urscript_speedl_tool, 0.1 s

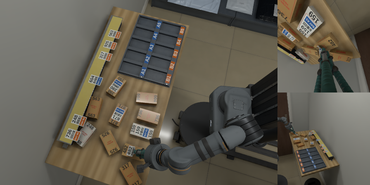R -3 1008 72, -48 86 15, 83 50 -25, 5. Camera 1028, 0 94 34, 100 0 0

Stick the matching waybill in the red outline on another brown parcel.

speedl(in_tool([0.001, 0.033, 0.020, 0.04, -0.01, 0.01]), a=5)
rq_move(254)
